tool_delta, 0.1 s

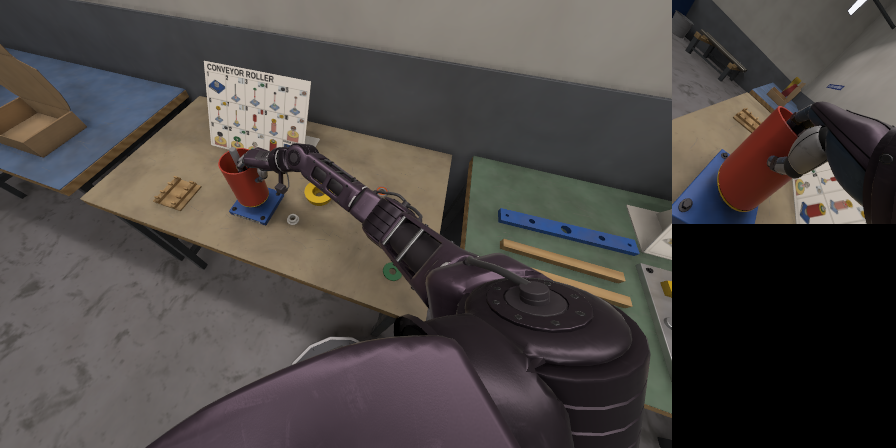R -242 508 475, -45 88 17, -83 -48 28, 26, tips 13 20 104, 18 60 105, 5 57 105, -10 57 102, -23 60 91. Base. Camera 693, 0 85 52, 100 0 0

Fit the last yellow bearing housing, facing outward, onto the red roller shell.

R500505490500500500499t499501500i500498500m499500500r500500500l500500500 B500500500
